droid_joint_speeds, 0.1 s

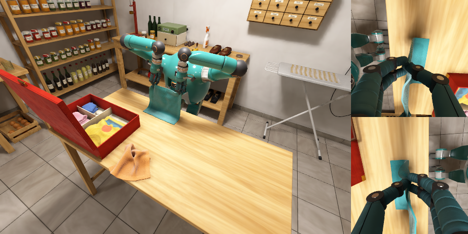R joints 153 46 -84 97 123 -102 -96, 418 -25 199, 0 -17 -99, -100 0 0, 0, tips 0 -8 145, 12 5 147, -12 4 146. L joints 152 78 -88 113 -55 95 68, 423 167 196, -1 -6 -100, 100 0 -1, 0, tips 0 0 143, 12 -11 145, -12 -11 145. Torso joints 326. Base. Camera 1203 565 714, -69 -36 -63, -50 86 5

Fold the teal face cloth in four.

[0.09, 0.04, -0.19, 0.23, 0.08, 0.24, 0.07, 1.00, 0.000, 0.000, 0.000, 0.000, 0.000, 0.000, 0.000, 0.000, 0.000, -0.05, 0.13, -0.02, 0.28, -0.03, -0.13, 0.10, 1.00, 0.000, 0.000, 0.000, 0.000, 0.000, 0.000, 0.000, 0.000, 0.000, 0.008, 0.000, 0.000, 0.00]
